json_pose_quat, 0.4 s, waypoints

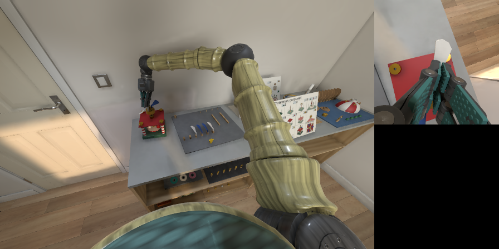R 837 -19 1056, -29 27 -92, 65 76 2, 2. Base. Head -21 42. Camera 128 -30 1488, 69 -26 -68, -35 -94 0
{"arm": {"position": [0.837, -0.019, 1.056], "rotation": [0.186, -0.336, -0.920, -0.077], "gripper": 0.002}, "base": [0.000, 0.000, 0.000], "head": [-0.359, 0.741]}

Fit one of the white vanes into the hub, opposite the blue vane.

{"arm": {"position": [0.835, -0.016, 1.046], "rotation": [0.178, -0.337, -0.922, -0.069], "gripper": 0.000}}
